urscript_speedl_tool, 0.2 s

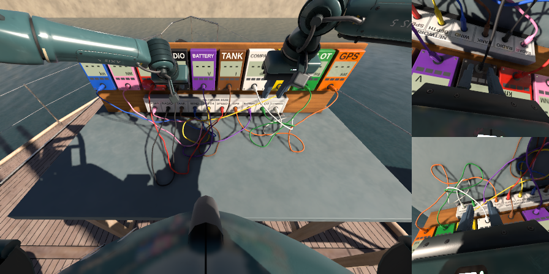R 197 227 400, 0 94 34, -100 0 -1, 31. L -111 274 540, 1 71 70, -100 0 1, 31. Base. Head 0 46. Camera 441, 0 72 70, 100 0 0

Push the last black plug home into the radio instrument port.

speedl(in_tool([0.000, 0.000, 0.000, 0.00, 0.00, 0.00]), a=5) # right
rq_move(184) # right
speedl(in_tool([-0.038, -0.004, -0.184, 0.00, 0.02, 0.00]), a=5) # left
rq_move(184) # left
set_base([0.000, 0.000, 0.00])
set_head([0.00, 0.00])
